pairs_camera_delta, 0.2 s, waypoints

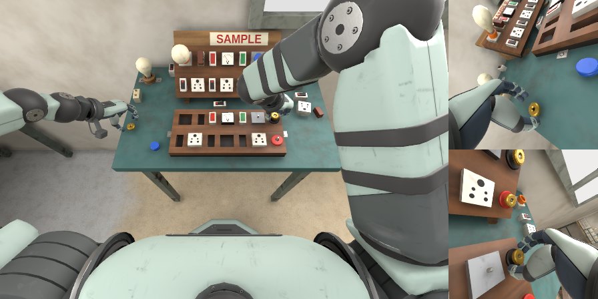R 168 -114 638, 0 45 89, 85 -47 24, 34, tips 12 16 104, 20 63 105, 5 63 105, -8 34 55. L -322 -89 646, 0 45 90, -50 77 -39, 42, tips 12 -12 104, 20 -67 105, 5 -67 105, -8 -34 55. Base. Head 0 63. Camera 571, 0 -45 -89

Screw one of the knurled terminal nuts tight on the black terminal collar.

R: position x=+0 y=+0 z=+0 rotation rx=+0.0 ry=-12.6 rz=-25.0 grip=+1 thumb thumb_x=+0 thumb_y=+0 thumb_z=+0 index index_x=+0 index_y=+1 index_z=+0 ring ring_x=+0 ring_y=+0 ring_z=+0 | L: position x=+0 y=+0 z=+0 grip=+1 thumb thumb_x=+0 thumb_y=+1 thumb_z=+0 index index_x=+0 index_y=+0 index_z=+0 middle middle_x=-1 middle_y=+0 middle_z=+0 ring ring_x=+0 ring_y=+0 ring_z=+0 | base forward=+0 left=+0 turn_left=+0.0
